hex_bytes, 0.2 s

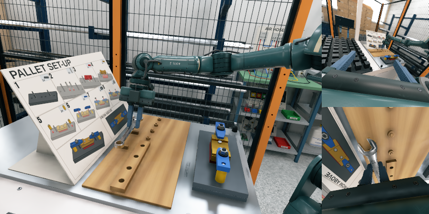R -67 316 626, -7 95 -30, 98 1 -20, 18. L 370 89 -32, -72 7 70, 70 -3 72, 110. Base. Camera 376, 3 37 93, 100 -8 0

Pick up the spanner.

76A8967AA6ED7FB4DAE83800800800800800800000800800800
